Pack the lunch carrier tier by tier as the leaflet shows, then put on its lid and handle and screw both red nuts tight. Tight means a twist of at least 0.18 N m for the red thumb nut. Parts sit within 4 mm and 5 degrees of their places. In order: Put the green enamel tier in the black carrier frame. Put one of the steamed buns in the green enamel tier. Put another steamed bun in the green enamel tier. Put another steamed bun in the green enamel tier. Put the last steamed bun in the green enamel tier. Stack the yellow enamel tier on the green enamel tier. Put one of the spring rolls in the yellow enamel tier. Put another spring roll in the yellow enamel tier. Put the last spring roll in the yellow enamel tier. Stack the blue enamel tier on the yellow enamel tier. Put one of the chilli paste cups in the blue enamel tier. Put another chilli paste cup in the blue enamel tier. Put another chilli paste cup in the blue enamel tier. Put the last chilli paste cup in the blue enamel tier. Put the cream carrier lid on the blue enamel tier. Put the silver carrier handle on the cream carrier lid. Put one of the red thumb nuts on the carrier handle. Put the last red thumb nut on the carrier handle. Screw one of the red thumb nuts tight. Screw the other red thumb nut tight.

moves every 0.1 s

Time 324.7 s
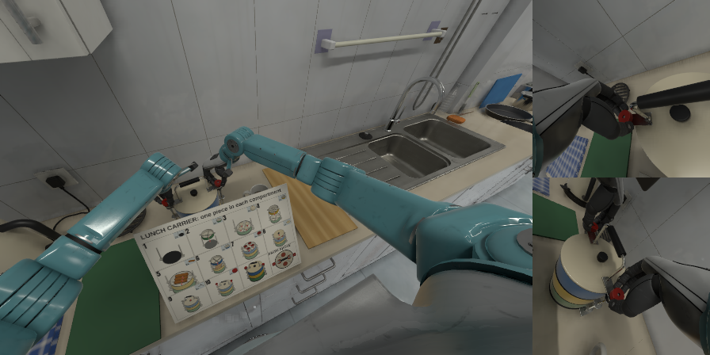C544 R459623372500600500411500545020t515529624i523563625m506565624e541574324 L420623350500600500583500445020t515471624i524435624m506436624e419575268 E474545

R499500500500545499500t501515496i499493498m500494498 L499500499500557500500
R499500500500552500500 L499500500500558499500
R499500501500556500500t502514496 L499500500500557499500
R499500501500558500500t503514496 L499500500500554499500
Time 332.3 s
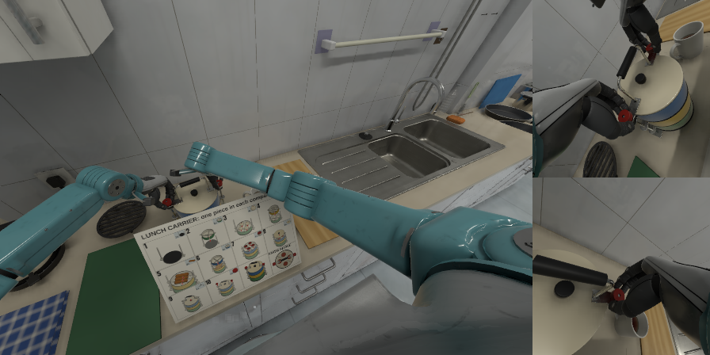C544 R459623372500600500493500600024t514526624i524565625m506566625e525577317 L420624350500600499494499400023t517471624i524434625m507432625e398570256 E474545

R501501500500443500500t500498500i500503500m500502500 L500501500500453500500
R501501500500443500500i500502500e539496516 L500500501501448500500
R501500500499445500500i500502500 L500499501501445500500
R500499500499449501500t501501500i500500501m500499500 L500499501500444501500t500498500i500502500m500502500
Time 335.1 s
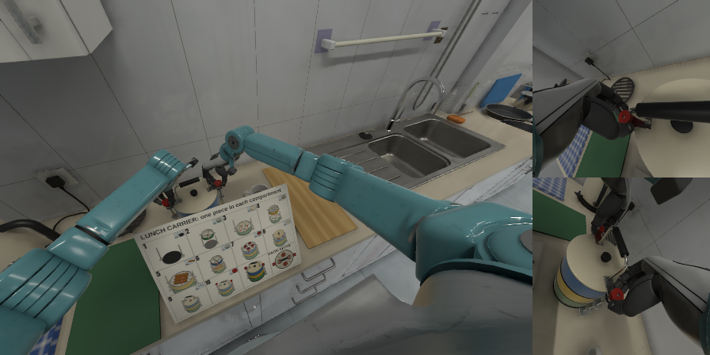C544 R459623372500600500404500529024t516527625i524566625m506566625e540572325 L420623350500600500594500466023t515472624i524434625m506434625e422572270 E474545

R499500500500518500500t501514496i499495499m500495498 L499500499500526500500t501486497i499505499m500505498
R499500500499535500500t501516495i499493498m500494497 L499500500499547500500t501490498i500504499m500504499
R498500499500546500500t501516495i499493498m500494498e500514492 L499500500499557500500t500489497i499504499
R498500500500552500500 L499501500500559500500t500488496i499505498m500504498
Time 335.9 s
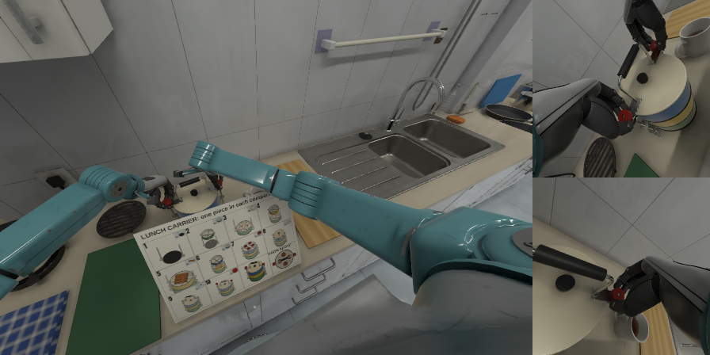C544 R459624372500600499504501600019t513529624i524564625m506564624e528578318 L420624350499600499486499401019t515469624i523434625m506435624e398570257 E474545

R499499500501531500500t501503500i500499500m500499500 L500500501501522499500t500498500i500501500m500501500
R499499500501504500500t500499500i500501500m500501500 L500500501500503499500t500501500i500499500m500499500
R499499500501475500500i500502500m500502500 L500500500500482500500t500501500i499498500m500498500
R500500500501454500500t501498500i500502500m500502500e544509516 L501500500500466500500
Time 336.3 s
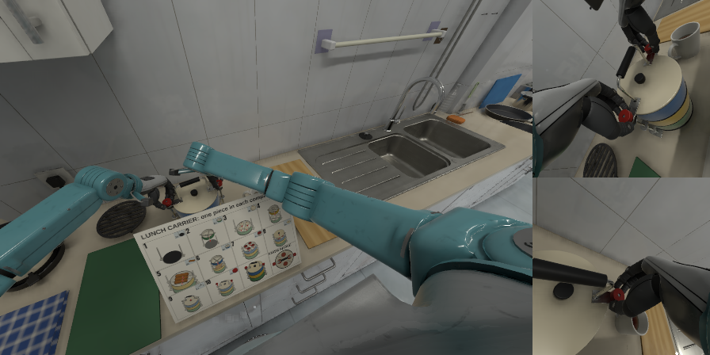C544 R459623372500600500497500600024t513527624i524566625m506566625e524577316 L420624350500600500491500400023t515472624i523432625m506434625e398570257 E474545

R500500500500444500500i500502500m500502500 L501500500500454500500i500499500
R501500500500443500500i500501500 L501500501500448500500t501500500
R501501500500445500500 L500500501500445500500
R501500501499448500500t499502499i500498500m500498500 L500500501500444501500t500502501i501501501m500499501
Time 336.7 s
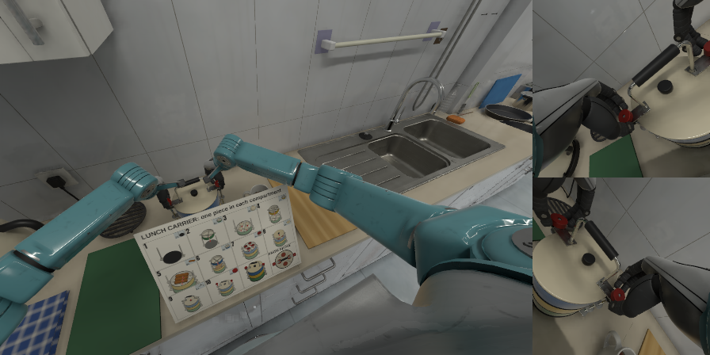C544 R459624372501600500426501567026t514526625i524567625m506567625e540577322 L419624350501600499560499420024t515472624i523432625m506433625e405573260 E474545

R500499502499454501500t500501500m500499500 L500500501500443501500m500500501e544497531
R500499502500462501500i500499500 L501499500500448501500
R500499501500477501500i500501500 L500499499500467502500
hold
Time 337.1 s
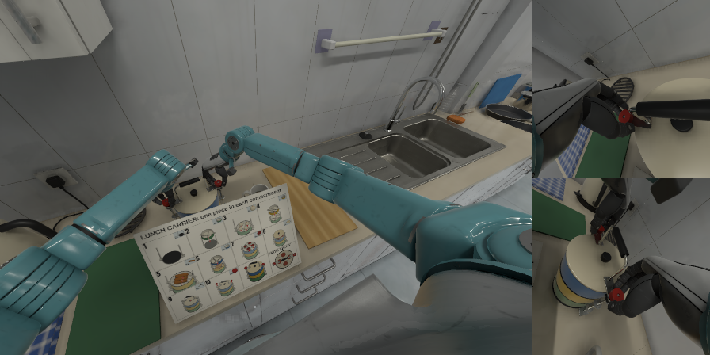C544 R459623372500600501404500529026t515525625i524566625m506566625e540573324 L419623350500600500594500467026t515474625i524433626m506433626e421571270 E474545

hold
Rt500502499 L500500500500501500500t500499500i500501500m500501500
R500500501499505500500t500502499 L501500500500507500500t500500499i499500500m500499500
R500500501500508500500t501503499i500499500m500498500 L501501500500512500500t500495500i500504500m500503500
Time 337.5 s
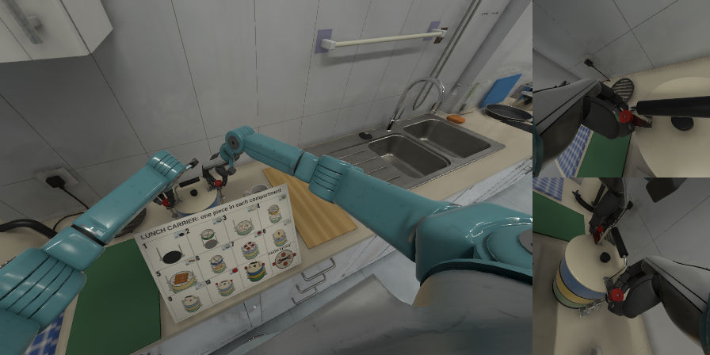C544 R459623372500600500405500532026t515525624i524566625m506566625e540573324 L420623350500600500592501461025t515473625i524433626m506433626e421572270 E474545

R500500501500506500500t501501500i500497501m500496501 L500501499500509500500t500496499i500502499m500502499
R499500501500504500500m500496500 L500500499500506500500t500492499i500505499m500504499
R499500500500511500500i500496500m500497500 L500500500499516500500t501488497i499507498m500505498
R500500499500521500500t500506499i500499499m500499499 L500500500499530499500t500487496i498508498m500506498
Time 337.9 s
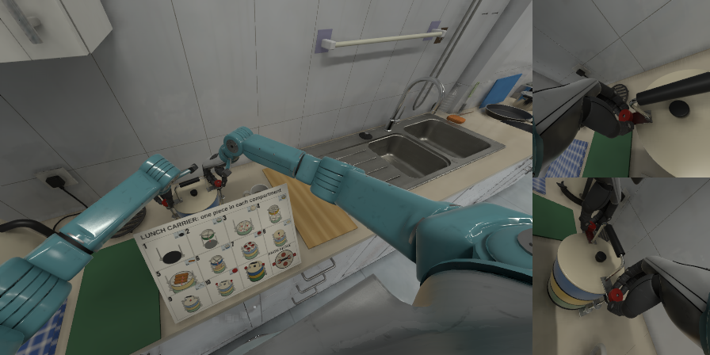C544 R459623372500600500411500545023t515525625i524563626m506563625e541574324 L420623350499600500583500444020t516470625i524435625m506435625e416573267 E474545

R500500499500530500500t501512497i499497498m500497498 L500500500500538499500t500489497
R500501500500534500500t501517496i499495498m500493497 L500500500501539500500t500489497i499507498e469498480
R499500500500536500500t502515496 L500500500500538500500t500487496i499508498m500506498
R499500500500537500500t502515496i499494499m500492497 L500500500500538499500t501485496i499509498m500507498
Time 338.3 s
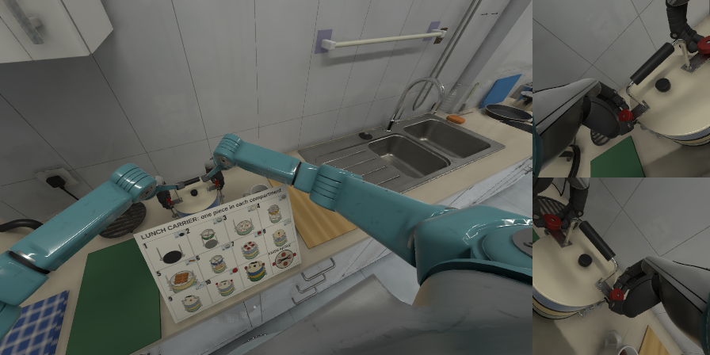C544 R459624372500600500442500581020t514528624i523562625m506563625e540577322 L420624350499600500541500409019t515470624i524435625m506435625e404573260 E474545

R499500500500539500500 L500500500500537499500t501487496i499508498
R499500500500539500500e473499492 L500500500500535499500t501490497i499506498m500505498
R499500500500539500500m499492497 L501500500500532500500t501489497i499507498m500506498
R500500500500536499500 L501499500500527500500
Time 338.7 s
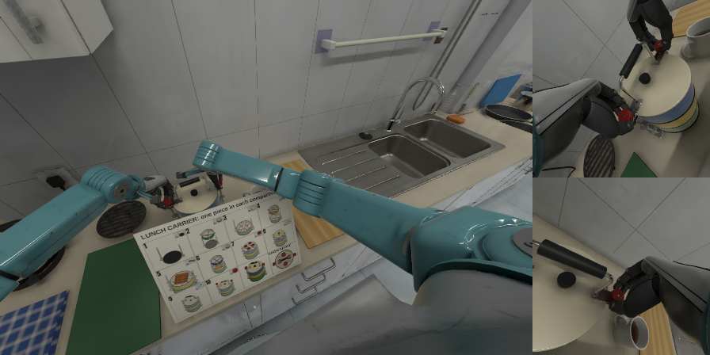C544 R459624372499600500493500600019t514528624i523561625m506563625e530577319 L420624350500600500494500400019t515470624i524435625m506435625e398570256 E474545

R500499499500524499500 L501499500500517500500t501487496
Lt502485496i498508498m500507497
R500500499500502500500 Lt501487496i498507498
Lt501488497m500506498
Lt502487496
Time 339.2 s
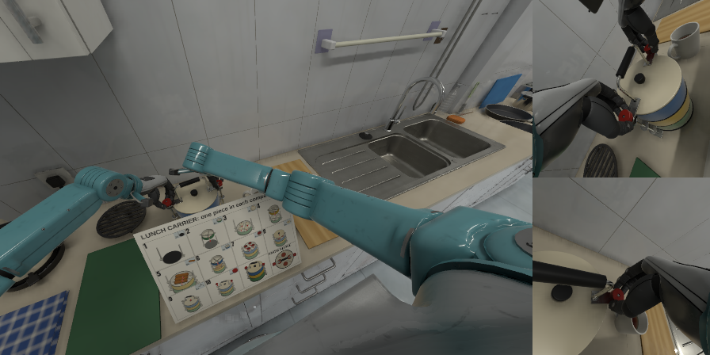C544 R459623372500600500508500600019t514528624i523562625m506563625e524576317 L420624350500600500483500401019t515470624i524435625m506435625e398570256 E474545

Rt502507498i500498499m500496498 Lt501493498i500504499m500503499
Rt500499500i500499500m500499500 L501500500500501500500t500499500i501500500m500501500
R500500499500488500500i500501500m500501500 L501500501500492500500t500501500i500499500m500499500
R500500499500466500500t500499500i500502500m500501500 L501500500499474500500t500501500i500498500m500498500
R502501500500450500500t500498500i500502500m500502500e543503516 L501500500499458500500t500501500i499497500m500497500
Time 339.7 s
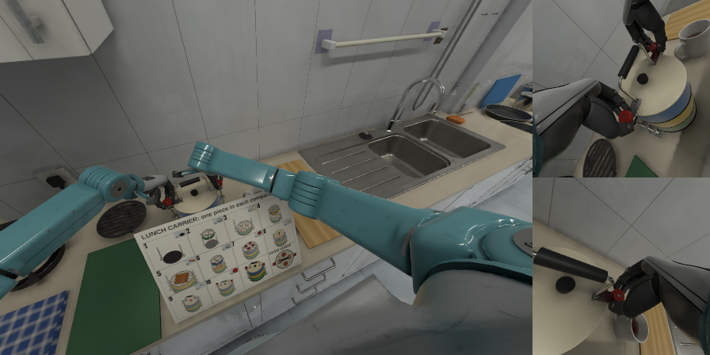C544 R459623372500600500487500599023t514526624i523564625m506565625e530578318 L420624350500600500498500400023t514472625i524434625m506434625e399570257 E474545

R502500500500444500500t500497500i500503500m500502500 L500500500500449500500t501502500i500497500m500497500
R501500500499445500500t500497500i500503500m500503500 L499500501501451501500t501503500i500497500m500497500
R500500500499449500500t500499500 L499500500501460501500m500499500e522502517
R500499502500458501500t500502500i500499500m500500499 L499500500500468501500
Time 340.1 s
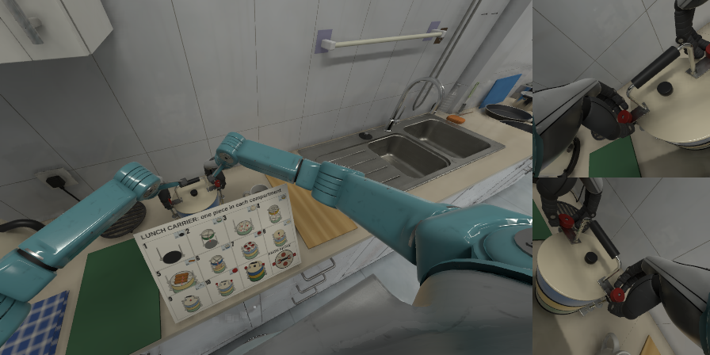C544 R459624372501600500422501562029t514524624i523567625m506568625e542575324 L420624350501600500559500419029t515475625i524431625m506431625e407573262 E474545

R500499502500471501500i500499500 L499499500500470501500t500501500
R501499501500484501500t501505500i500496500m500495500 L500500500500472501500t500499500i500502500m500501500
Rt501505500i500496500 L500500500500476501500
R500500500500503500500t501501500i500496500 L500500500500483500500t500494500i500505500m500505500
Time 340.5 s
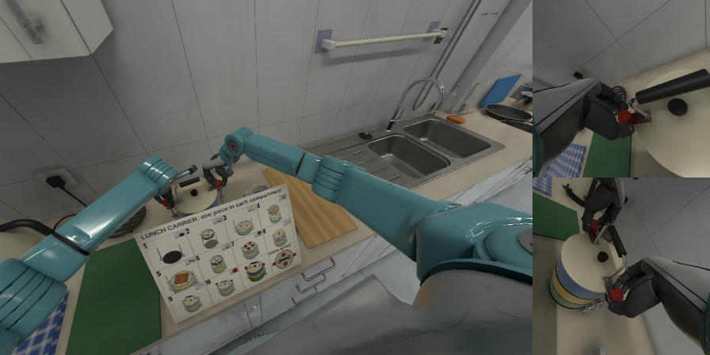C544 R459623372500600500407500538022t515527624i524565625m506564625e542573325 L420624350500600500585500448028t515475625i524432625m506432625e416573268 E474545

R500500500499514500500t501502500i500499500m500500499 L500500500500491500500i500505500m500505500
R500500500499525500500t501508498i500497499m500498499 L500500500500504500500t500495500i500506500m500505500
R500501500500532500500t502515496i499494498m500495498 L499500500500521501500t500497499i499501499m500501499
R500500500501535500500t502515496i499493498m500494498 L499500500500534500500t501491497i499503499m500504498
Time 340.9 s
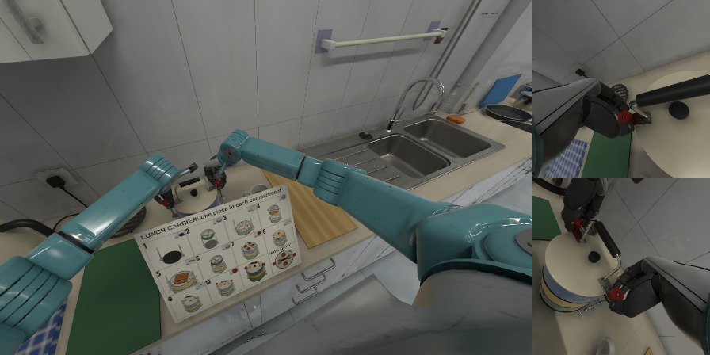C544 R459624372500600500423500564020t514528624i524564625m506563625e542575324 L420624350500600500583500444021t515472625i524436626m506435626e415573267 E474545

R499500500500537500500t502516496i499492498m500494498 L499500500500539500500t501484495i499506498m500506497e467499480
R499500500500538500500m500494498 L500500500500540500500t501484495i499507498
R499500500500539500500 L500499500500539500500t500484496i499508498m500507498
R499500500500539500500t503515496 L500499501500538499500
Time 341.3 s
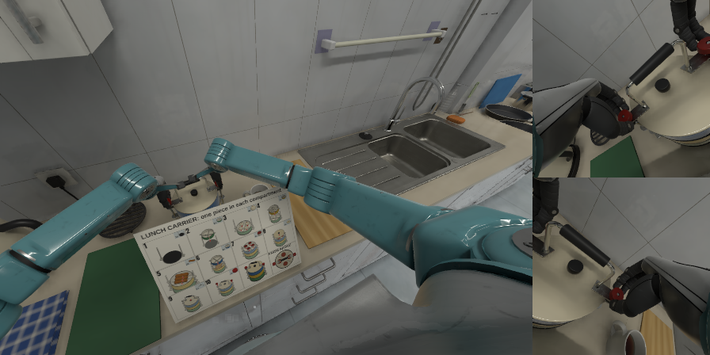C544 R459623372500600500466500594019t513529624i524563625m506563625e535578320 L420624350499600500541500409019t516470624i524436625m506436625e403572259 E474545

R499500500500539500500 L500499501500537499500
R499500500500532500500e470491491 L500499501500534499500t501484495m500507497
R499500500500517499500 L500500501501531500500
R500500500500505499500 L500499501501523500500
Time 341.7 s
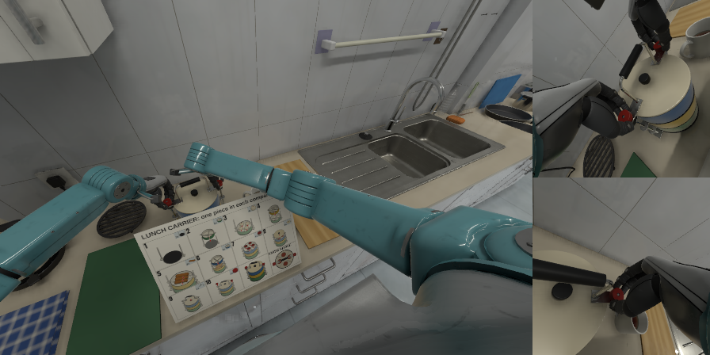C544 R459624372500600500509500600019t513529624i524563625m506563625e525576317 L420624350500600500493500400019t515471625i524436625m506436625e398570257 E474545

Rt505515496 L500499501500512500500
R500500500500500500500
hold
hold
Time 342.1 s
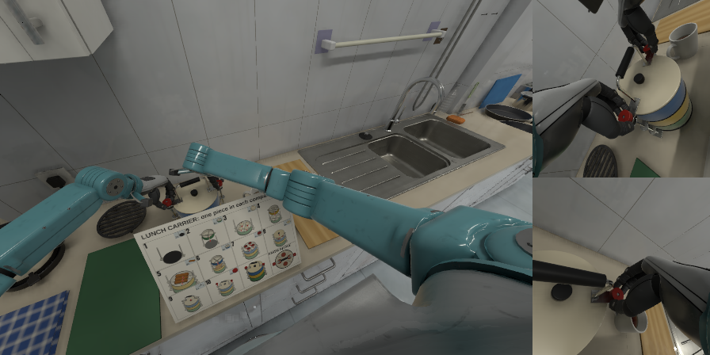C544 R459624372500600500509500600019t514529624i524563626m506563625e524576317 L420624350500600500482500402019t516471624i524436625m506436625e398569257 E474545

Rt502509498i499495499m500497499 L500499501500500500500t500491498i499504499m500503499
R499500500500496500500t500501500i500499500m500499500 L500500501500497500500t500499500i500501500m500501500
R499500500500477500500t500499500i500501500m500501500 L500500500500483500500t500501500i500499500m500499500
R500501500499456500500t500499500i500502500m500502500 L500500500500466500500t500501500i500498500m500498500
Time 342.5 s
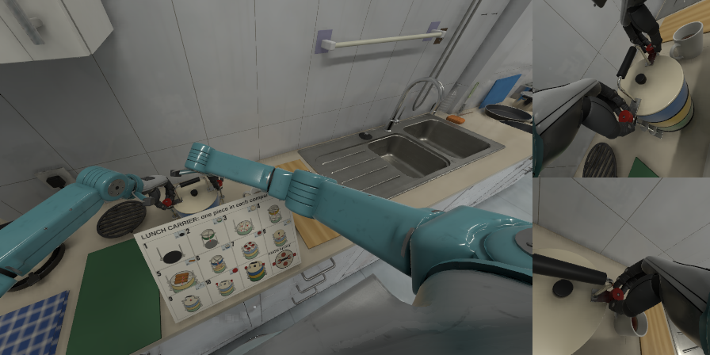C544 R459624372500600500496500600021t514527624i525564626m506564625e528577318 L420624350500600500491500400022t515473625i524436626m506436625e398570257 E474545

R500501499499445500500t500498500i500502500m500503500 L500500500500453500500t500501500i500497500m500498500e512506508
R500500499500444501500t500498500i500502500m500503500 L500500500500448500500t500502500i500497500m500498500
R500500500500447501500t500496500i500503500m500503500 L500500500500455501500t500503500i500497500m500497500
R500499501500452501500t500499500i500501500m500501500 L500500500500465501500
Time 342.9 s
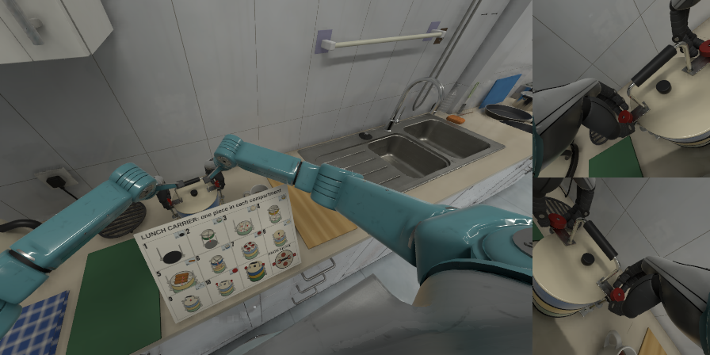C544 R459624372501600500427500569027t514525624i525567626m506567625e542576323 L420624350501600500554500416027t515475625i524432625m506432625e405573261 E474545

R500499501500465501500t501501500i500501500 L500500500500470501500
R500499501499478501500t501504500i499496499m500498500 L499501500500471501500t500499500i500501500m500501500
R501500500499489500500t501506500i499494499m500495500 L500501500499474501500
R501500500500497500500 L500500500499479501500t500496500i500503500m500502500
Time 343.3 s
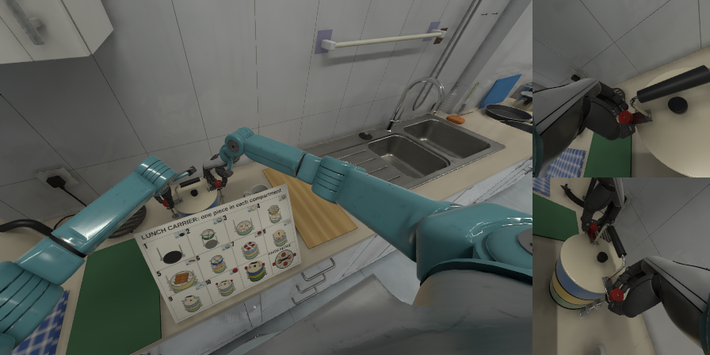C544 R459624372500600500407500538023t515527625i524564625m506566625e542573325 L420624350500600500583500444028t515475625i524432625m506432625e415573267 E474545

R500500500500509500500t500501500i500499500m500498500 L500500499500487501500t500493500i500505500m500505500
R500501500500521500500t501506498i500498499m500498498 L500500499500496500500i500505500m500505500e500497502
R500501500500530499500t501512497i499496499m500495498e503504499 L500500500500513500500t500498500i500502500m500503500e485499493
R500500500500534500500t502516495i499494498m500493497 L500500500500529500500t500494498i499503499m500502499
